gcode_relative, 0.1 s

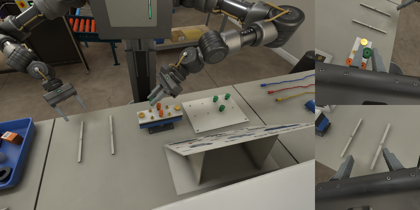R 470 -250 914, 53 55 -65, 71 -71 -1, 72. L 462 80 984, 26 -69 -68, -93 -35 0, 21. Camera 867 91 1429, -64 2 -76, 2 100 0

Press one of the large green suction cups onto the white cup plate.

T2 G91 G1 X0.1 Y-1.3 Z-6.3 A0.0 B0.0 C0.0 S0.4
